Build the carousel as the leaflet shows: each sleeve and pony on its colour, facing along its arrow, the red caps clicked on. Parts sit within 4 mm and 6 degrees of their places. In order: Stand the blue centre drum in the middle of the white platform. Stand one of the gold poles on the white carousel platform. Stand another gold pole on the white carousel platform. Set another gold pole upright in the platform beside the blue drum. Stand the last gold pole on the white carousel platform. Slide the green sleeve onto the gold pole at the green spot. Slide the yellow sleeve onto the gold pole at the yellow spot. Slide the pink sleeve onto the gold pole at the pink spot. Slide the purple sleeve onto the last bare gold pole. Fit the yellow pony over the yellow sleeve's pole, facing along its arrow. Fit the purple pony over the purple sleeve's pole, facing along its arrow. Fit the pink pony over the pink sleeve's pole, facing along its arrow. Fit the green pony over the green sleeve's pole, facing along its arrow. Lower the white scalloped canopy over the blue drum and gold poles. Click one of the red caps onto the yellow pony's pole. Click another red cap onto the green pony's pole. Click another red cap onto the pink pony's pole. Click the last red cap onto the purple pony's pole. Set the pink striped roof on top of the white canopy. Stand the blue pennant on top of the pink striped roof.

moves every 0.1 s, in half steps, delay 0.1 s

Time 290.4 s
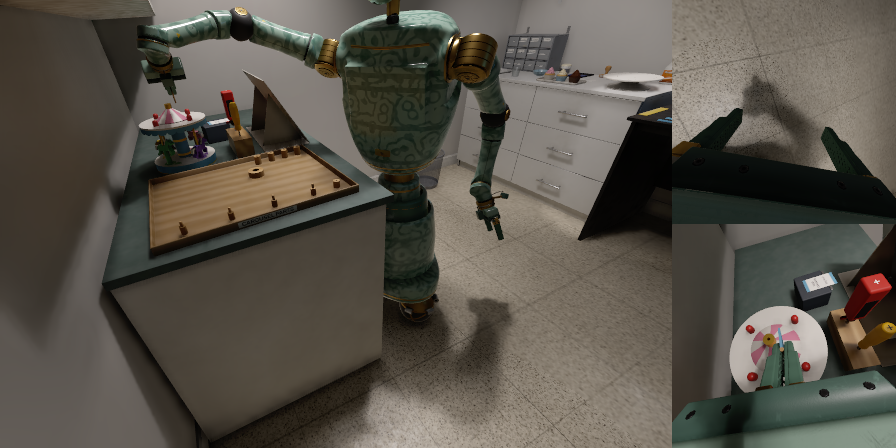C534 R357542528469570565590500543004e424499546 L659700509534589469489471405110e639579526

R453490525e492528487
R478494513502500502500e495516491
R493496505
hold
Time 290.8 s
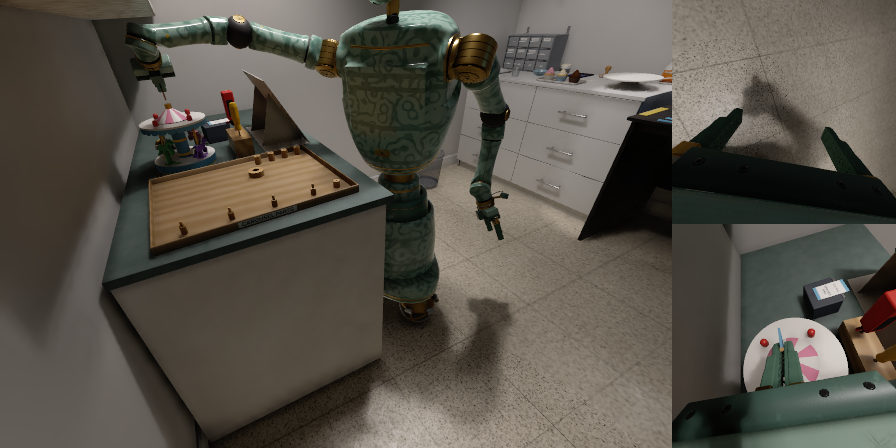C534 R349541532469569565590500543004e423504542 L659700509534589469489471405110e639579526

hold
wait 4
R500506504500502500500
R499514508500504498500
R499516506
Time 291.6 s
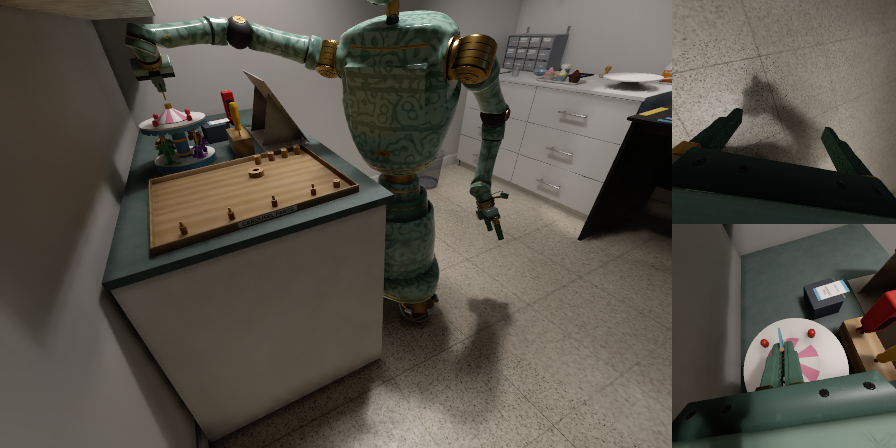C534 R349541532469569565591501543004e422504542 L659700509534589469489471405110e639579526

R500512502
R502510500
R502510500
hold
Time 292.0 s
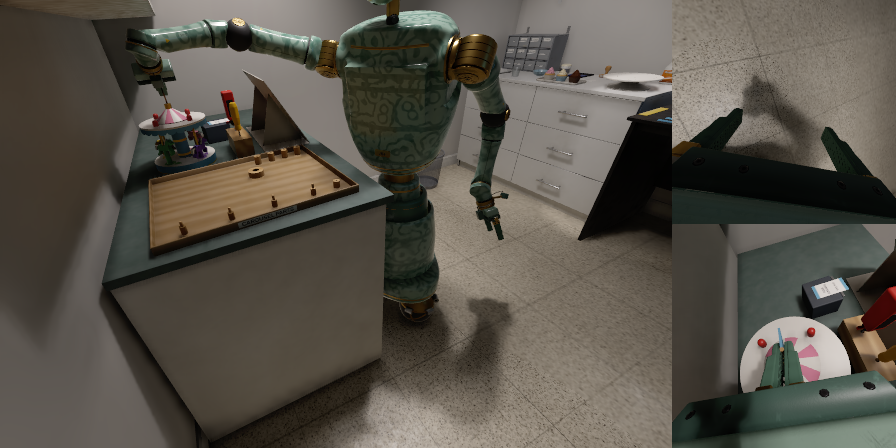C534 R349544533470569566591500541004e422506542 L659700509534589469489471405110e639579526

hold
hold
R500506502
R500512502
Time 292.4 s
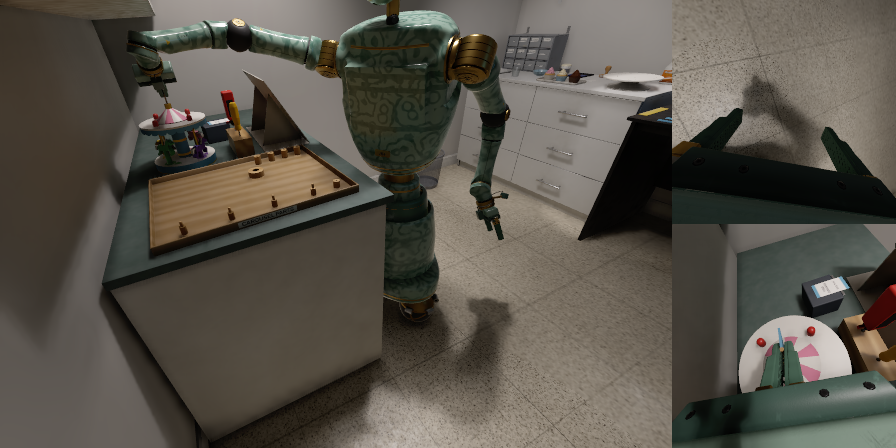C534 R349545533470569566591500541004e422506542 L659700509534589469489471405110e639579526

R500514500
R500510500
R502506500
hold
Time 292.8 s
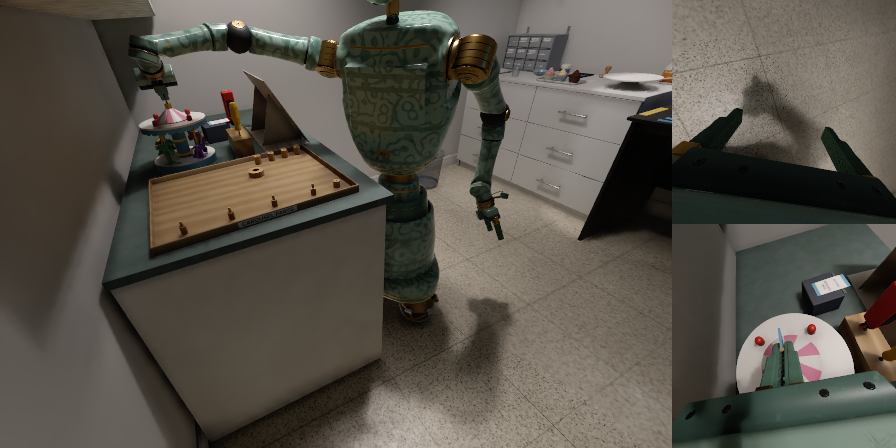C534 R349548533470569566591500541004e421507543 L659700509534589469489471405110e639579526

hold
hold
R500498500500500500517
R502496498
R508494483
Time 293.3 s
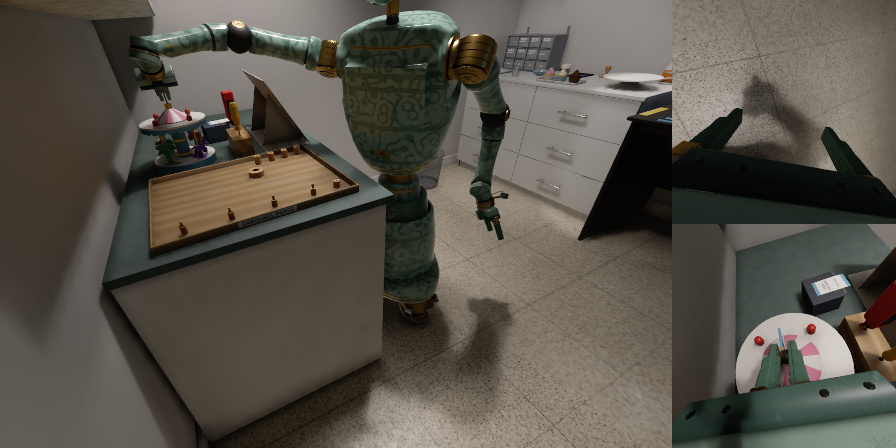C534 R349548533470569566591500541021e421507543 L659700509534589469489471405110e639579526

R516490464
R525488447
R533486440
R547486447
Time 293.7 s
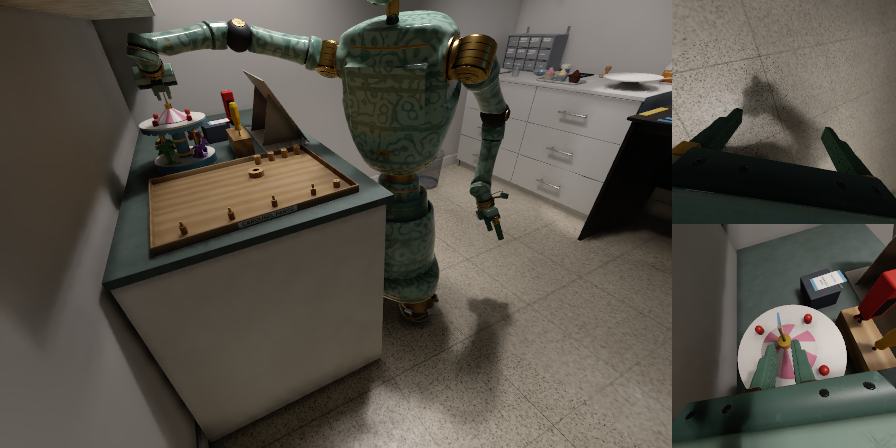C534 R353546525470569566591500541021e422506539 L659700509534589469489471405110e639579526

R558488457
R566490468
R570492472
R571494476
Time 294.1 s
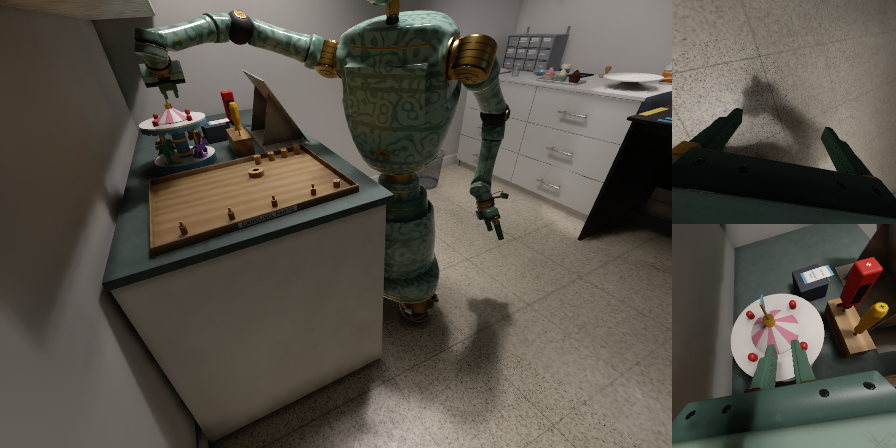C534 R365544516470569566591500542021e425501538 L659700509534589469489471405110e639579526

R571494478
R560494483
R548496488
R527498493
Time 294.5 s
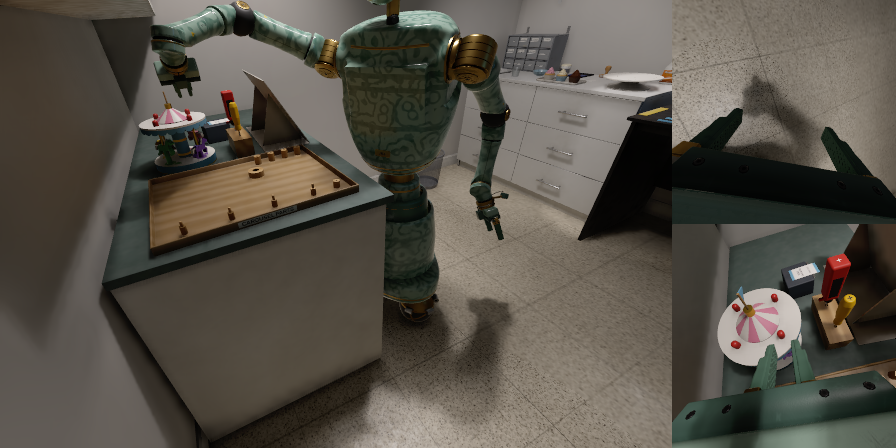C534 R378542512470569566591500542021e427495540 L659700509534589469489471405110e639579526

hold
hold
hold
hold
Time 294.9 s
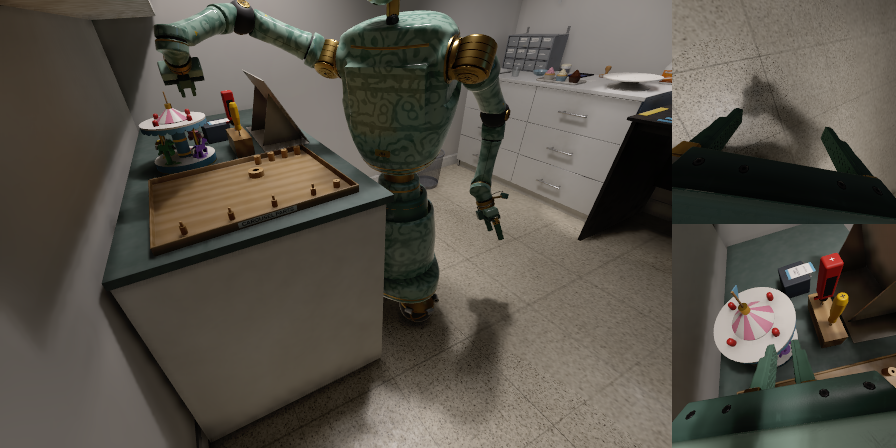C534 R380542512470569566591500541021e427494541 L659700509534589469489471405110e639579526

hold
hold
hold
hold
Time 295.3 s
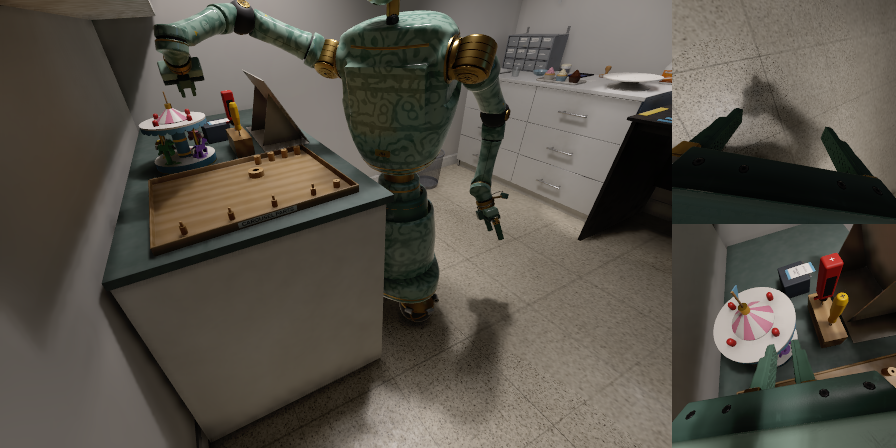C534 R380542512470569566591500541021e427494540 L659700509534589469489471405110e639579526

hold
hold
hold
hold
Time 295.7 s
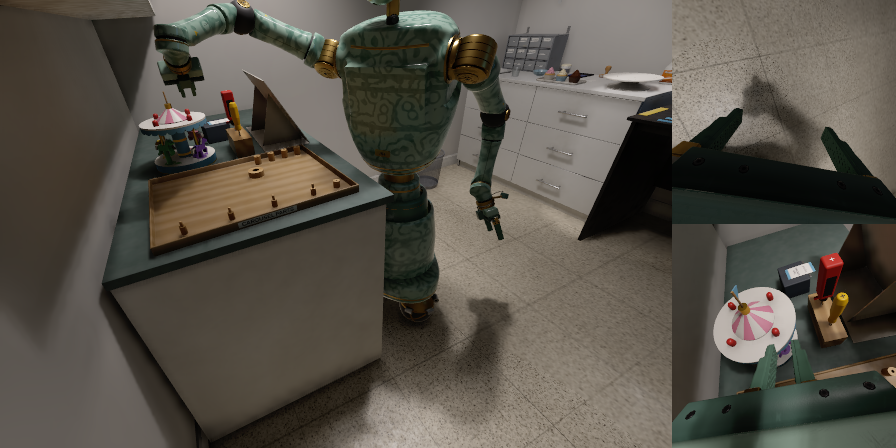C534 R380542512470569566591500541021e427494540 L659700509534589469489471405110e639579526

done
